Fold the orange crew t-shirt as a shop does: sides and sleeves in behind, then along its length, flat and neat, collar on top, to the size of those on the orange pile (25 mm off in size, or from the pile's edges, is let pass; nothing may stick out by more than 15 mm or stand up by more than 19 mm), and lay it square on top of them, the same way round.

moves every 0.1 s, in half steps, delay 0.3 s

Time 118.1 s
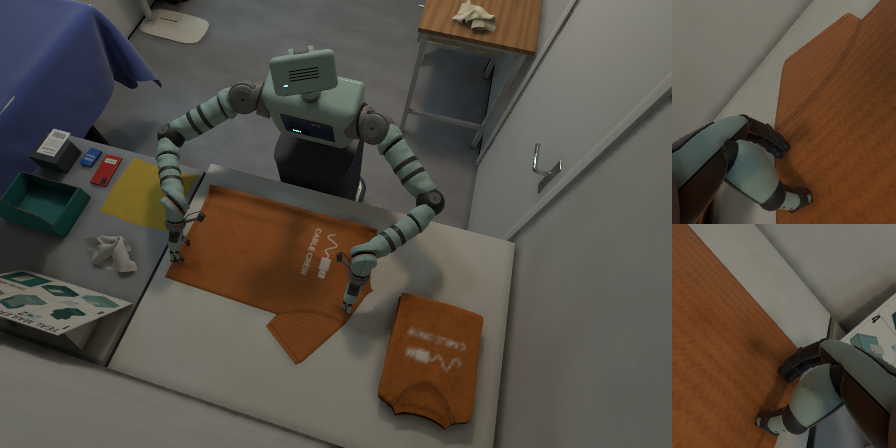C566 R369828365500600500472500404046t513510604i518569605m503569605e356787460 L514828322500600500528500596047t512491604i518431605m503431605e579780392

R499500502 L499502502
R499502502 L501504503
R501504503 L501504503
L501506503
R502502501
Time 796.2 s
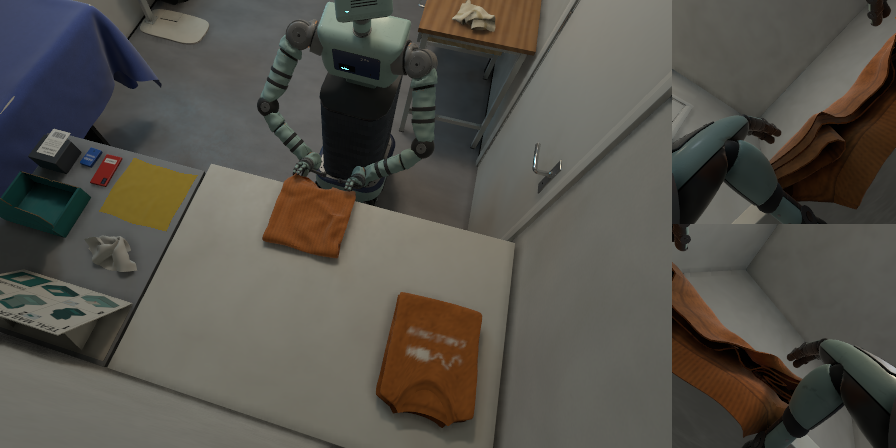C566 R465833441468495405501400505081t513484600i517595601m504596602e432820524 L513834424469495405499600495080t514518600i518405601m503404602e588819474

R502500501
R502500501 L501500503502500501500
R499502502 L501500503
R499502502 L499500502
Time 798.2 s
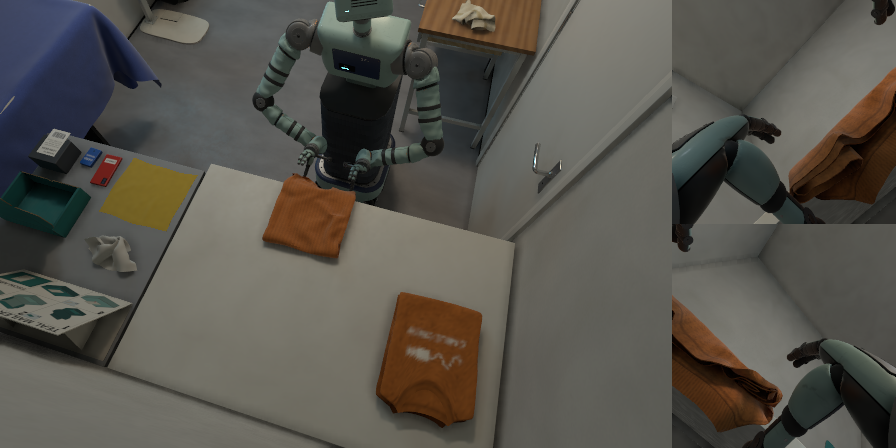C566 R470834455468512406496401489081t513484600i517595601m504596602e426820532 L518835439469512406504599511080t512517600i518405601m503404602e598819476

L501496503500500500500
hold
R500496500t500502501i500498501m500497501 L500498500t500496502i500502501m500502502
R500492496495502501500t500507504i500493504m500492504 L498502496495500501500t500491504i500507504m500508504
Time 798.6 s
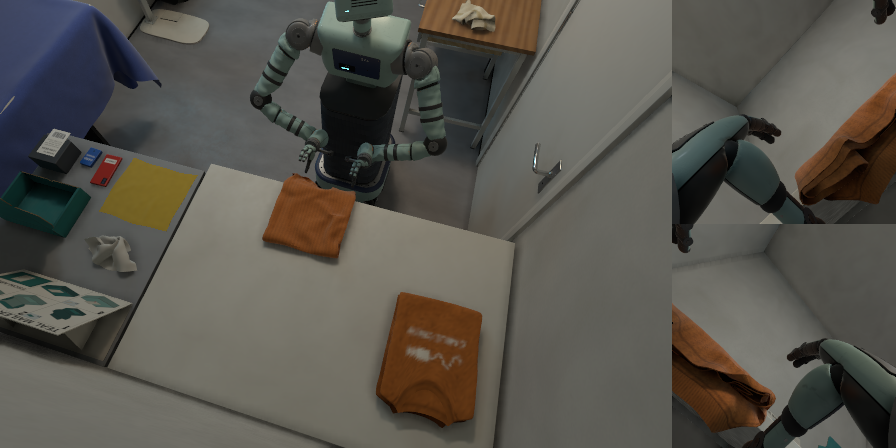C566 R471833459469517406494402484081t513484600i517595601m504596602e424820534 L519834442469517406505598517080t512517600i518405601m503404602e601818476

R501488491489502503500t500511504i500490504m500488503 L497506494489500503500t500488504i500510504m500512503
R498488487488500505500t500511503i500489503m500489502 L496504491486500504500t500489503i500512503m500512502
R496488486488500505500t500510502i500490502 L496500486486500504500t500491501i500510501m500506500
R495488485488500505500t500505500i500494500m500494500 L495500485488500505500t500496500i500507500m500506500
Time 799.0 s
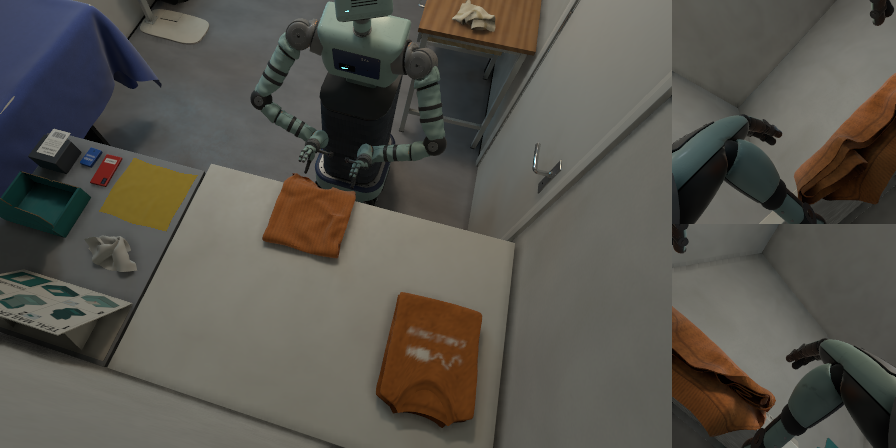C566 R471832458469514406495401487081t513487602i517592603m504591604e424820533 L518834442469515406505599514080t512512602i518408603m503408604e600818477

R493490484488500505500t500502500i500496500m500495500 L495498485488500505500m500505500
R496494484486500504500t500501500 L495498485488500505500t500499500
R497496485486500504500t500503500i500499500m500499500 L495498485489500503500t500498500
R496498486491500504500t500502500m500499500 L496500486490500501500
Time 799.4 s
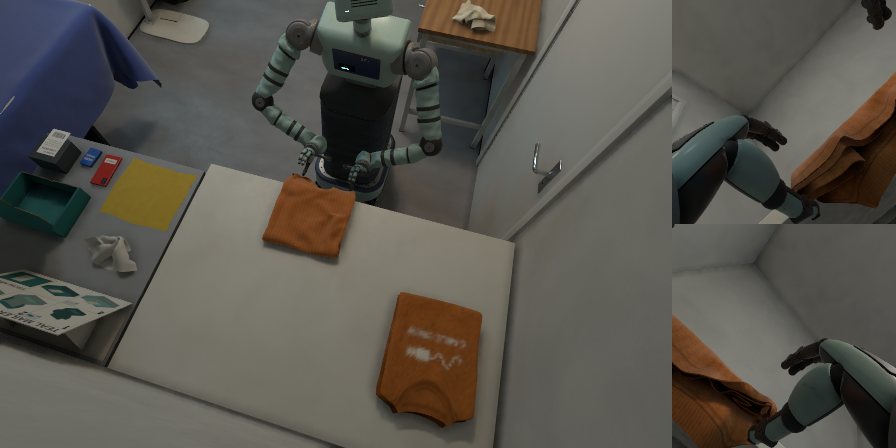C566 R470830454468506405498400495071t513498604i517580605m504582605e426820531 L518835439469505405502600505070t512502604i518420605m503418605e597820477

R495498488494500503500 L495498488492500502500
R494498490495500501500 L497498489494500503500
R496496491496500500500 L497496489495500501500
R497492489497500501500 L497494489
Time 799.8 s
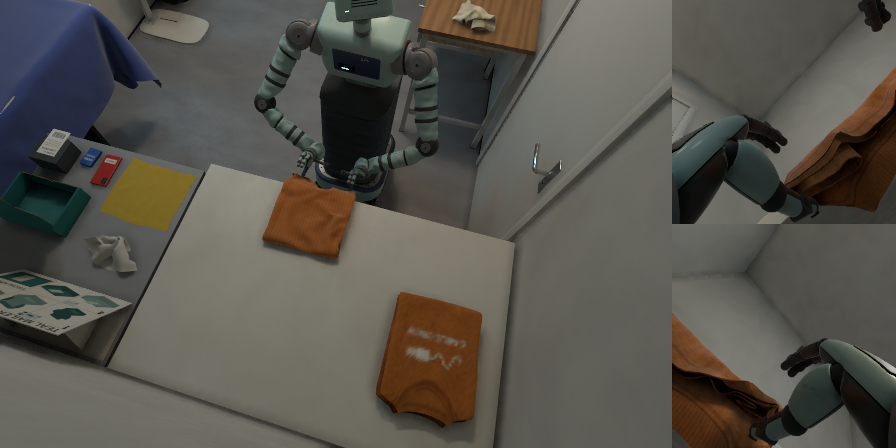C566 R469830450468495405502400504065t513500604i517578605m504578605e428821529 L516835435469495405499600496065t512500604i518422605m503422605e593821478

R495490488e502490485 L497492489
R497488489 L496488491
R498488492 L496486491
R498490496 L499490495
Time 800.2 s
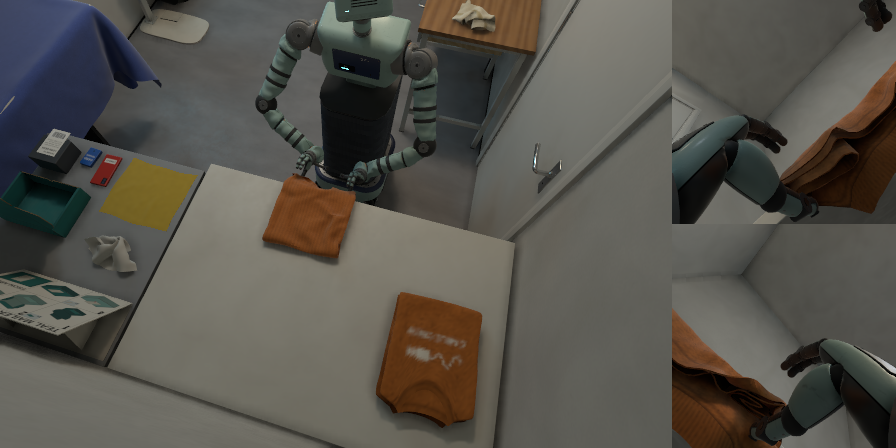C566 R468829448468492405502400507065t513500604i517578605m504578605e430821528 L515835432469492405498600492065t512500604i518422605m503422605e591822477

L500494500
hold
hold
hold
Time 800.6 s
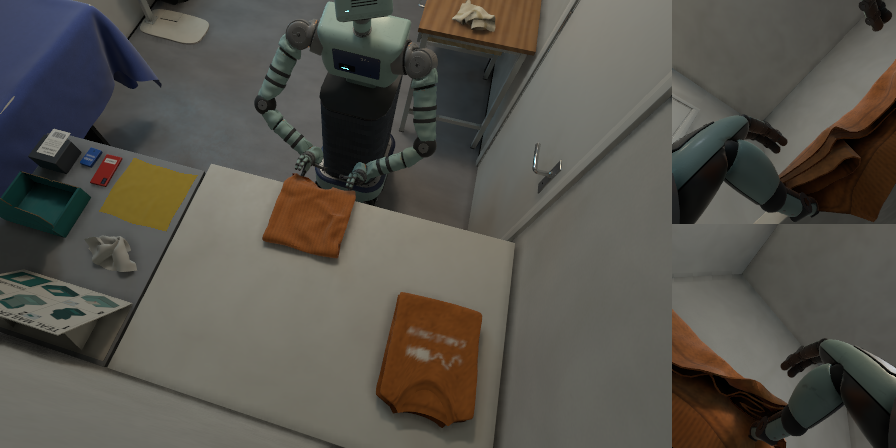C566 R467828446468492405502400507065t513500604i517578605m504578605e429819526 L515833430469492405498600493065t512500604i518422605m503422605e591821476

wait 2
R499500497 L498496499
R496502491 L499494495499500502500
R496500486 L498494492
R496496486 L497492489e492492491
R497492489 L498488492
R498490492 L499484495
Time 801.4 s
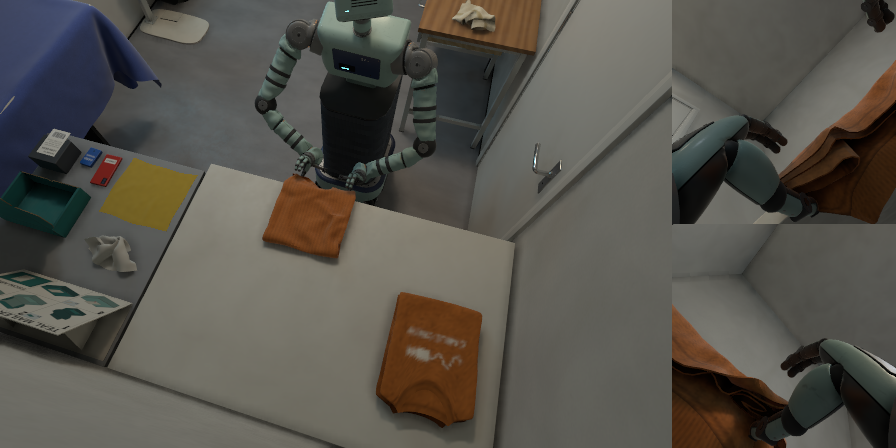C566 R467828445468492405502400507065t513500604i517578605m504578605e430819526 L514833429469492405498600493065t512500604i518422605m504422605e590820476

R498486496 L500482500
R498484499 L501480503
R499482502 L501478505
R501480503 L503478506
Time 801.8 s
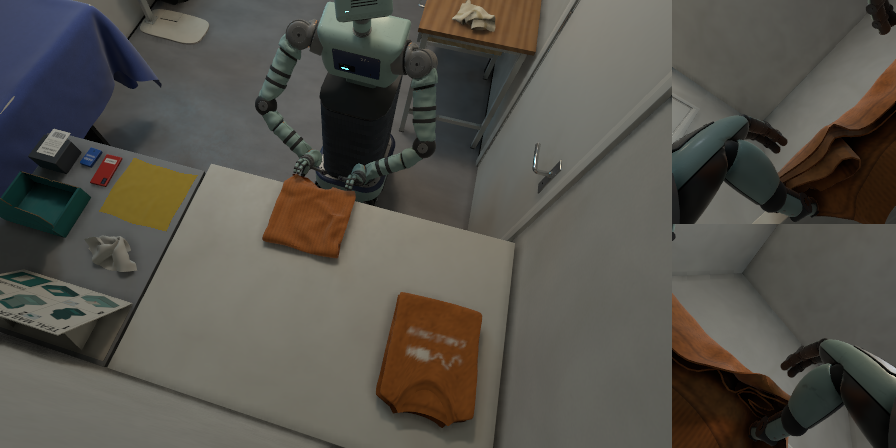C566 R466827442468492405502400507065t513500604i517578605m504578605e430818524 L514831427469492405497600492065t512500604i518422605m503422605e590819474

R501480505 L502478508
R503482506 L502480508
L501486505
hold
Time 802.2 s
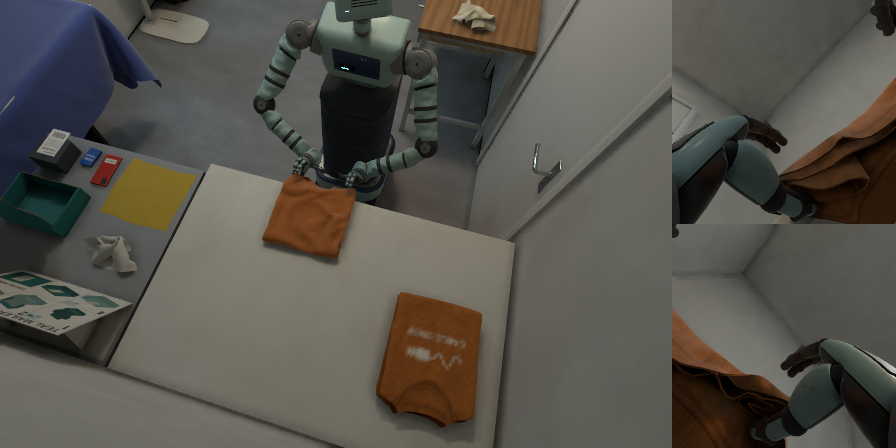C566 R465824441468493405502400507066t513500604i517578605m504578605e428816524 L514827428469492405497600492065t512500604i518422605m503422605e592817473

hold
hold
hold
R501496503t500502500i500499500m500499500 Lt500498500i500503500m500501500
R500494504500498500500t500506500i500495500m500495500 L501494503503500499500t500494500i500507500m500505500
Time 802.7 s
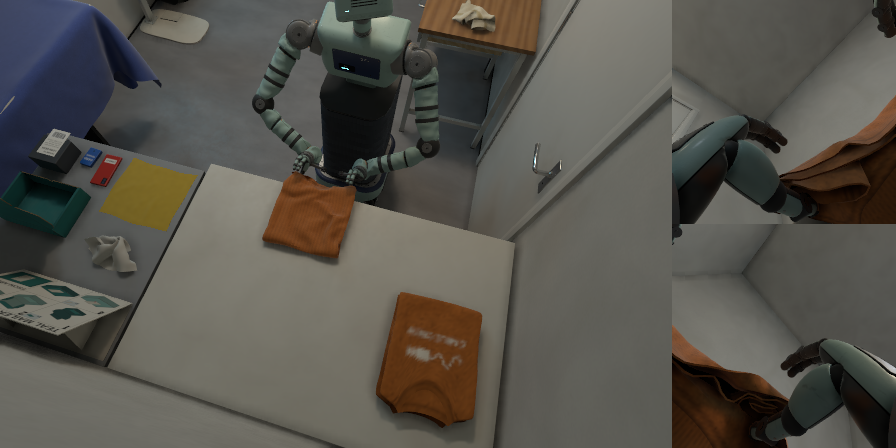C566 R466822442468492405502400507066t513500604i517578605m504578605e428816524 L514825429469492405497600492065t512500604i518422605m504422605e593816472

R500492504503498499500 L501492505504500498500t500494500i500507500
R500490504505498499500t500506500i500495500m500495500 L501492505506500497500t500494500i500507500m500505500
R501492505505500499500t500506500i501495500m500495500 L501492505506500497500t500494500m500505500
R501492503506500497500t500505500i501495500m500495500 L501490505505500499500m500505500
R500492500506500497500t500504500i500497500m500499500 L502488504507500500500i500502500m500501500
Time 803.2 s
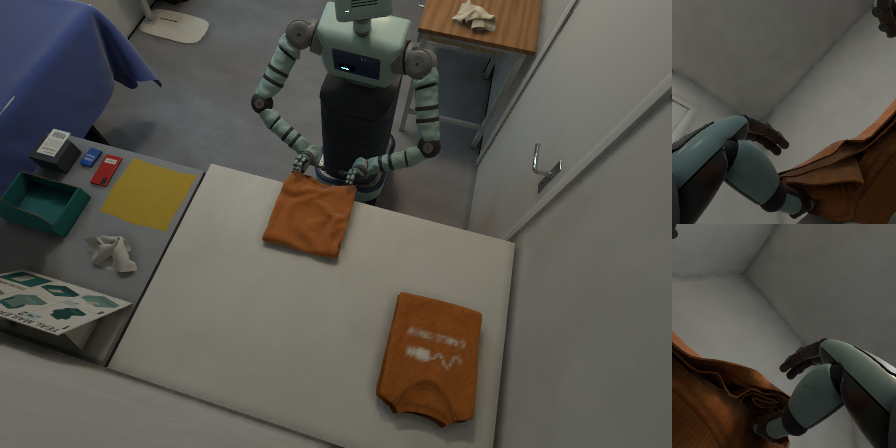C566 R466822442469494405502400506057t513505604i517574605m504574605e427815524 L514824429469494405498600495055t513495604i518428605m504426605e594816472

R500490500505500499500t500512500i500492500m500496500 L501488503506500497500t501489500i500508500m500503500
R502488501505500499500t500503500i500498500m500499500 L501486503504500498500t500497500i500502500m500501500e502486489
R500488500505500499500t500510499i500493499m500495499e493488492 L502486501505500499500t500501500i500499500m500502500
R498486499505500499500t500496500i500503500m499500500 L500484500505500499500
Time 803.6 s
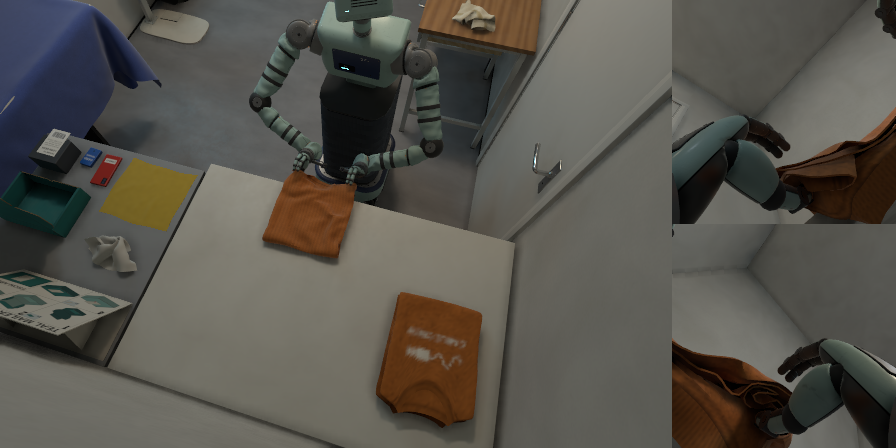C566 R466821442469499405500400501047t513510604i518569605m504570605e425814525 L515823430469500405500600500046t513490604i518432605m504430605e596814471

R498486499505500499500t500495500m500501500 L500484500505500499500
R498486499505500499500 L500484500505500499500t500501500
R500488500
hold
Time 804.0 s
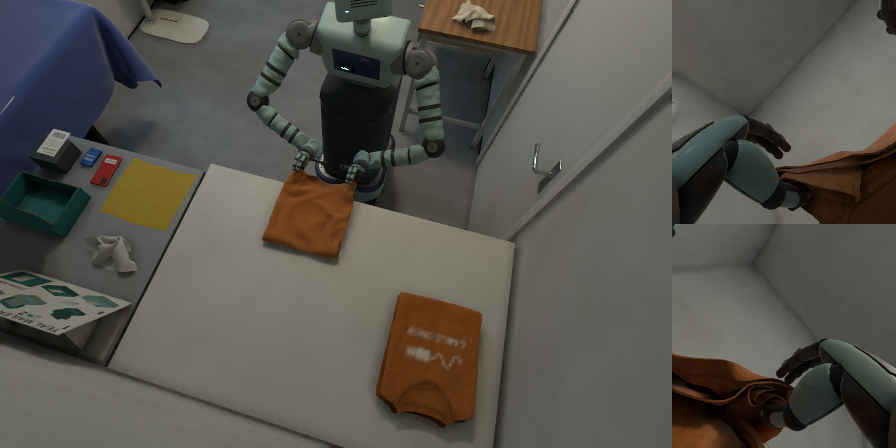C566 R466819442469504405499400497036t513517604i518564605m504566605e423812524 L514821430469504405501600504043t513489604i518433605m504432605e597812469

hold
L501496503
hold
hold
hold
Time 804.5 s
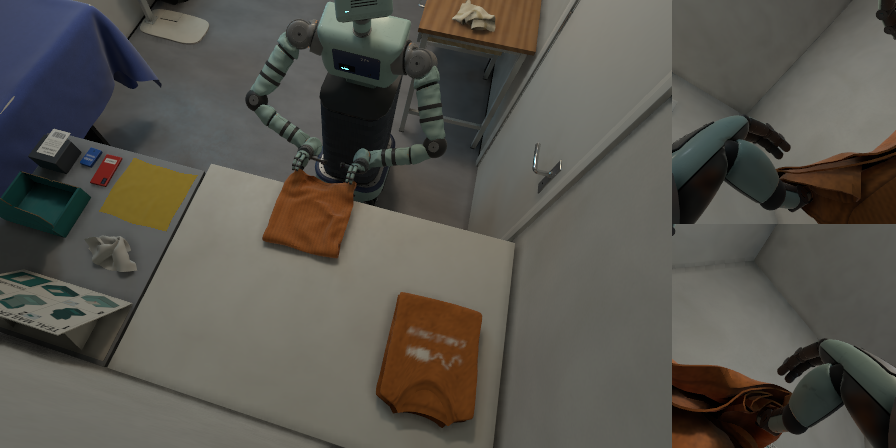C566 R465818442469506405498400494045t513511604i518568605m504568605e422810523 L514819429469507405502600507045t513490604i518433605m504432605e597810469

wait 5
R500498500501500498500t500505500i500495500m500496500 L501504503
R501500498501502498500t500506500 L501514503
R500502500i500495500m500496500 L501518503
R502502501t500504500i500495500m500496500 L500518500
R502502501t500504500i500495500m500496500 L500520500
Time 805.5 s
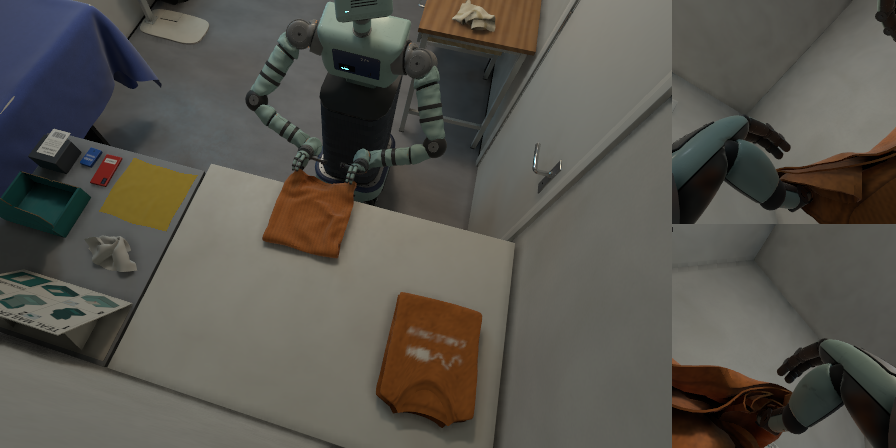C566 R465818441469507405497400494041t513512604i518566605m504567605e422810523 L515820430469507405502600506045t513490604i518433605m504432605e597811469

R499504502i500495500m500496500 L499522502497500501500
R499504502t500504500i500495500m500496500 L501522503495500501500
R500504500t500504500i500495500m500496500 L502522504492500502500
R500504500t500504500i500495500m500496500 L501522505492500502500
